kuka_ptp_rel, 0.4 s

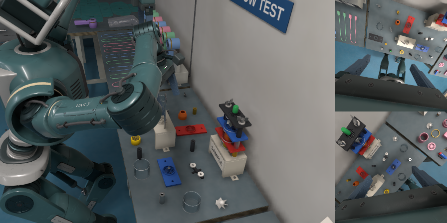R joints 124 44 -94 119 -78 103 -68, 395 -193 311, 26 -22 -94, -64 -77 0, 110. L joints 148 26 -116 86 -40 99 -127, 400 121 432, 0 0 -100, 0 -100 0, 110. Torso joints 326. Base. Camera 166 -883 790, 25 77 -58, 96 -29 3

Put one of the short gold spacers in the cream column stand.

R: PTP_REL {A1 0.03, A2 0.02, A3 0.02, A4 0.05, A5 0.03, A6 0.01, A7 0.04}
L: PTP_REL {A1 0.05, A2 0.02, A3 0.01, A4 0.06, A5 0.02, A6 0.00, A7 0.04}
SET_base({forward 34.5, left 8.8, turn_left -1.78})
